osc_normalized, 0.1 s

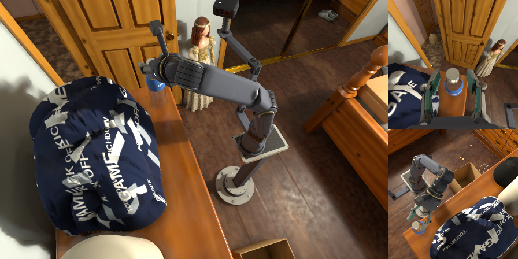R 499 -160 1504, 22 -83 -51, -97 -25 -1, 58. Camera 541 315 1920, -17 -46 -87, -94 33 1

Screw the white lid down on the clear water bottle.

[-0.026, 0.052, 0.030, 0.009, 0.010, 0.041, -1.00]
